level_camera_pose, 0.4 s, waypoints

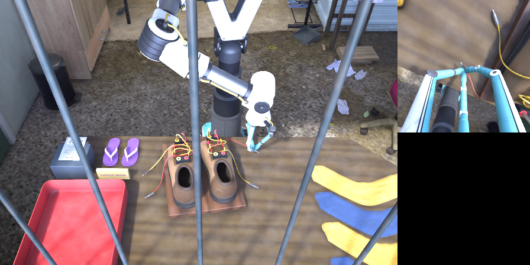R 189 995 875, 0 100 0, -100 0 8, 1, tips 0 -5 199, 8 5 199, -5 3 199. Base. Camera 1835, -1 72 69, 100 2 0
R547749469500600500400500508001t500500500i500500500m500500500 B500500500

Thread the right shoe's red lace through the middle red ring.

R542734474497600498403497522000t500505498i492496497m507496497
